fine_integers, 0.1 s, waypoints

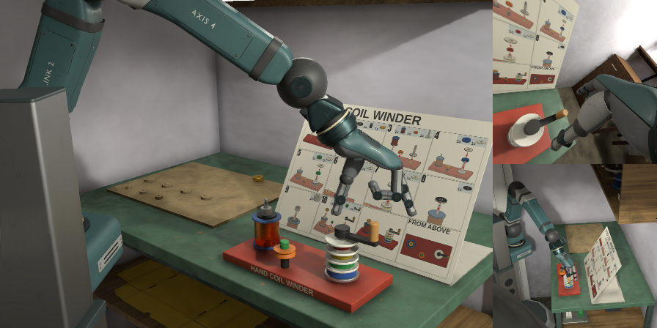R 78 -550 163, 0 0 -100, 1 -100 0, 72, tips 15 -12 123, 15 106 124, 6 44 74. Base. Camera -767 -462 495, 95 13 -29, 13 -99 -4
7752,-54997,16282,-31409,-88,12,7178,1535,-1199,12294,1538,10592,12361,604,4365,7417,0,0,0

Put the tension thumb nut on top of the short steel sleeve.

7869,-54928,17171,-31407,-314,5,5290,1535,501,12494,1538,9392,12561,587,4344,7384,-2,-3,0
